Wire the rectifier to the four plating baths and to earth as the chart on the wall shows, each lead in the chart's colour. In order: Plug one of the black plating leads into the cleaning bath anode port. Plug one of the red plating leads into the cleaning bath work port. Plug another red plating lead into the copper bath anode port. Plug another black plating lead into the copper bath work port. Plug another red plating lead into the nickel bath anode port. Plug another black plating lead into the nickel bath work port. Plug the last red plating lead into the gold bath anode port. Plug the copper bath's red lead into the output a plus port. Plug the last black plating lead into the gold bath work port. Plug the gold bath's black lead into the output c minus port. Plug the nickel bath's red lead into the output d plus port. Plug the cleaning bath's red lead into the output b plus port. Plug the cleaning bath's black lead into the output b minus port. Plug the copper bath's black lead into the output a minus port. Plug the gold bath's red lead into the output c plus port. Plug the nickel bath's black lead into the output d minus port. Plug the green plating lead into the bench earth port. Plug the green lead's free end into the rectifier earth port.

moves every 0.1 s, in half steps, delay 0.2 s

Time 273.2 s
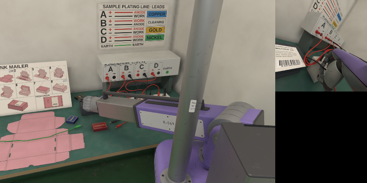C527 R461676549504592539547464580000t517541603i520550601m507533580r492530573l483531563e469632490

R512480487462478508500m500499496r500499496
R516474485467474509500m500499496r500499496
R519468484471470507500m500499496r500500496l500500498
R523462482479464506500r500500496
R527454481486462503500m500500497r500500496
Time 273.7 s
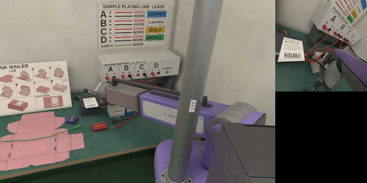C527 R463672545494600508532494594000t517541603i520550601m507532574r492529568l484531558e480618496

R532448479493460503500
R534446478496460501500m500501498r500500497
R534446478499460503500
R532448479501462502500
R531452481502470506500
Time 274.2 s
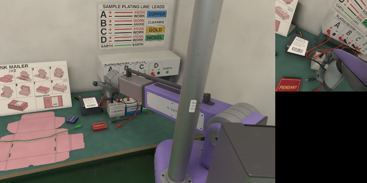C527 R470661540492600497500503600000t517541603i520550601m507532570r492528565l483531556e496606494

R528460485501482508500
R525470486495498515500
R522480489490512519500
R519488493488524524500
R517490495484530525500
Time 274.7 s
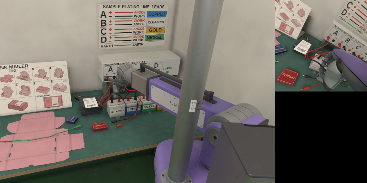C527 R476651536485599494484503599000t517541603i520550601m507532570r492528564l483531556e508599491

R515492494482532526500
R515494494482534524500
R515494494482534524500
R517494493482536524500
R517494493482534524500
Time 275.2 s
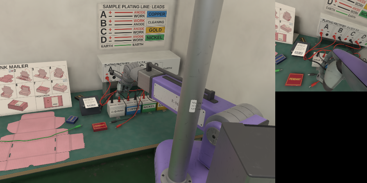C527 R479649534463592488508516598000t517541603i520550601m507532570r492528564l483531556e514599492

R515494494482534524500
R515494494481534522500
R515494494481534522500
R516494492481534522500
R514494492481534522500
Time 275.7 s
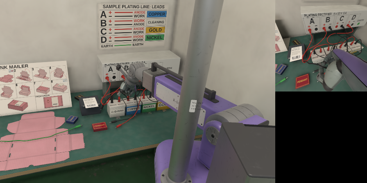C527 R482648533442580488530535589000t517541603i520550601m507532570r492528564l483531556e519598491

R514494492478534521500
R514496492478534521500
R516496492480534521500
R513494490480534521500
R513494490478534521500
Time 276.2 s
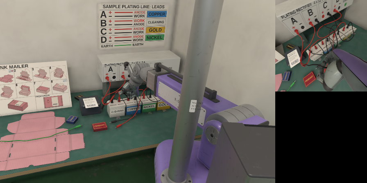C527 R484647532425566495545556569000t517541603i520550601m507532570r492528564l483531556e524598490

R513494490478534521500
R513494490478534519500
R513494490478534519500
R513494490476534520500
R513494490476534520500
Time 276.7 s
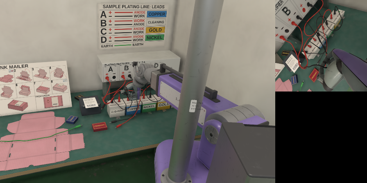C527 R486645530415553508551575543000t517541603i520550601m507533570r492528564l483531556e528598488

R511494489476534520500
R511494489475534518500
R513494489475534518500
R513494490477534518500
R513492490475532518500
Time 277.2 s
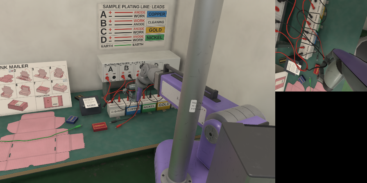C527 R489644529412542524545588512000t517541603i520550601m507533570r492528564l483531556e532598487

R512492491475532518500
R511492489475532518500
R511494489472532517500
R511492489472532517500
R511492489472532517500
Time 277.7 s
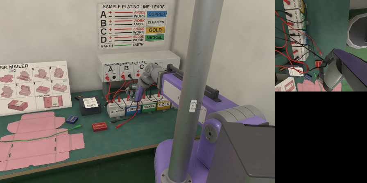C527 R491642527415535540530594482000t517541603i520550601m507533570r492528564l483531556e535597486

R510490487472532517500
R510490487472532515500
R510490487474528515500
R508492488479524512500
R506494489484518508500t502510494
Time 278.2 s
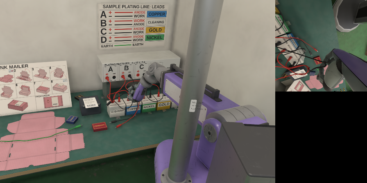C527 R494641526423535554509589455000t517541604i520550602m507533570r492528564l483531556e538596486

R505494492490512506500
R504496494493506503500
hold
hold
hold
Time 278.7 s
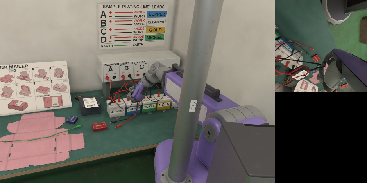C527 R495640525428537559498584445000t517541604i520550602m507533570r492528564l483531556e539596486

hold
hold
hold
hold
R502498495506494498500
